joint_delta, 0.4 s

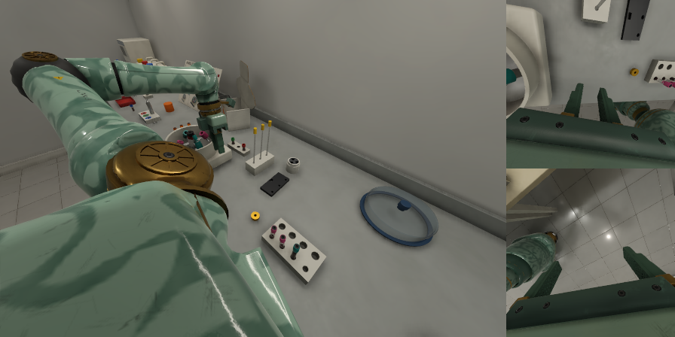R joints 91 31 80 94 48 132 8, 198 -677 196, 0 0 -100, 0 -100 0, 110. L joints 76 125 -77 113 140 -97 27, 217 556 180, 1 -19 -98, 17 -97 19, 27. Torso joints 287. Base. Head 65 43. Camera 122 75 528, 31 66 -68, 91 -42 0

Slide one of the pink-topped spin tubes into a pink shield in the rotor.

R501500500500500500500500 L517447510594510466375500 B500500500
